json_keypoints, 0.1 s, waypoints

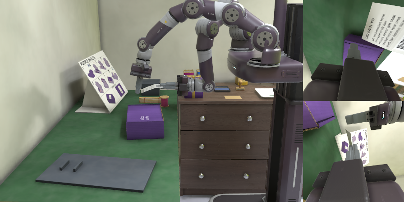R 475 -37 148, 100 2 0, 0 0 100, 0. L 594 27 144, 20 1 -98, -98 -2 -20, 0. Base. Camera 503 1580 561, 2 -96 -29, -100 -1 -2
{"right": {"points": [354.8, -39.9, 149.0, 474.7, -37.3, 138.4, 474.8, -37.3, 158.6]}, "left": {"points": [570.0, 26.7, 262.0, 584.3, 27.2, 142.5, 603.9, 27.7, 146.5]}, "base": [0.0, 0.0, 0.000]}

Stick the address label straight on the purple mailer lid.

{"right": {"points": [358.8, 4.4, 147.9, 478.6, 9.1, 136.9, 478.8, 9.1, 156.9]}, "left": {"points": [569.9, 27.6, 262.1, 584.3, 27.1, 142.6, 603.9, 27.5, 146.6]}, "base": [0.1, 0.1, 0.000]}
